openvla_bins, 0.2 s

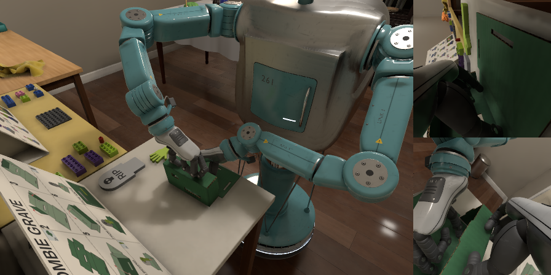R -51 93 665, 0 78 62, 81 37 -46, 28, tips 18 16 107, 16 76 107, 6 44 74. L -42 139 728, -45 89 -5, 80 38 -46, 44, tips 13 -6 124, 15 -87 125, 6 -44 74. Base. Camera 1337, -1 -78 -62

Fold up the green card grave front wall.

130 126 130 128 128 128 76 127 128 127 128 128 128 128 128 128 128 127 127 128 128 128 116 128 128 128 128 128 128 128 128 128 128 128 128
